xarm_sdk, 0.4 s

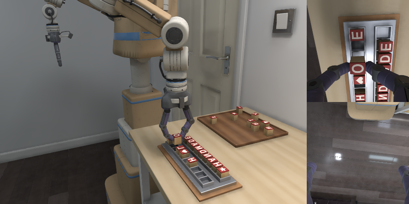R 388 -129 251, 0 0 -100, 0 100 0, 126, tips 0 -74 146, 0 74 147. L 108 564 75, 0 0 -100, -100 9 0, 19, tips 0 18 146, 0 -18 146. Base. Camera 411 1083 395, -38 -86 -33, -91 42 -5
right.set_servo_cartesian([387.9, -129.3, 251.4, -179.9, -0.1, 180.0])
right.set_gripper_position(850)
right.move_thumb(0.0, -74.4, 146.1)
right.move_index(0.0, 73.6, 146.7)
left.set_servo_cartesian([108.1, 564.0, 75.2, -179.9, -0.1, -94.9])
left.set_gripper_position(128)
left.move_thumb(0.0, 17.9, 145.6)
left.move_index(0.0, -17.6, 146.1)
base.move(0.0, 0.0, 0.0)

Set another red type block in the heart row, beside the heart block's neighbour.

right.set_servo_cartesian([387.8, -129.3, 251.4, -180.0, -0.1, 180.0])
left.set_servo_cartesian([107.5, 563.8, 52.2, -179.9, -0.3, -94.0])
left.set_gripper_position(25)
left.move_thumb(0.0, 9.0, 142.6)
left.move_index(0.0, -5.3, 141.7)
